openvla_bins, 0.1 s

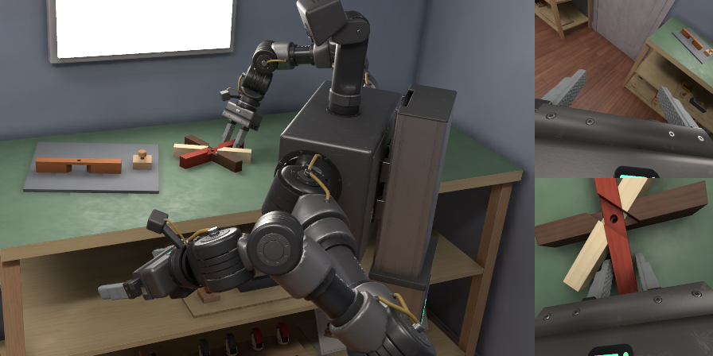R -109 -91 2412, -39 92 9, -70 -36 62, 36. L -208 149 1307, -71 17 68, 59 -40 71, 110. Base. Camera 983, 8 -90 -43

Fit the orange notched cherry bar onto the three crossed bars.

129 122 125 128 128 128 83 128 128 128 128 128 128 255 128 128 128
